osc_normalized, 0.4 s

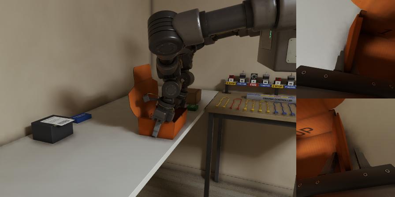R 505 -149 823, 33 -2 -94, -9 -100 -1, 49. L 524 65 819, 31 -3 -95, -8 -100 0, 9. Base. Camera 285 958 1191, 28 -93 -23, -96 -29 0

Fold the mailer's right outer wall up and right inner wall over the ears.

[-0.002, -0.031, 0.002, 0.000, 0.000, 0.000, 1.00, 0.000, 0.000, 0.000, 0.000, 0.000, 0.000, 1.00, 0.000, 0.000, 0.000]
